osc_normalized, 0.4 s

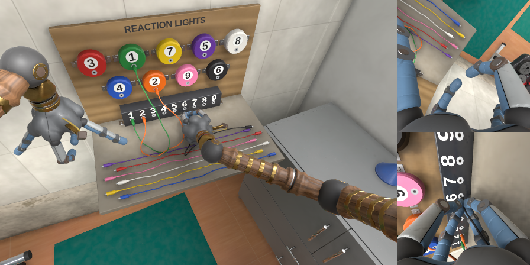R 873 -53 47, 95 -1 -32, -22 71 -67, 1, tips 0 -11 180, 11 0 180, 0 10 180, -10 1 180. L 678 366 234, 0 0 -100, -98 18 0, 19, tips 0 19 162, 142 0 161, 0 -20 163, -144 0 160. Base. Camera 169 184 821, 60 -24 -77, -33 -94 4

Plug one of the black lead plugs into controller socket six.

[0.013, 0.003, -0.002, 0.000, 0.000, 0.000, 1.00, 0.000, -0.008, 0.005, 0.015, 0.000, 0.014, -0.001, 0.021, 0.014, -0.021, 0.000, 0.016, -0.002, -0.001, 0.002, 0.000, 0.000, 0.000, 0.81, 0.000, 0.000, 0.000, 0.000, 0.000, 0.000, 0.000, 0.000, 0.000, 0.000, 0.000, 0.000, 0.000, 0.000, 0.000]
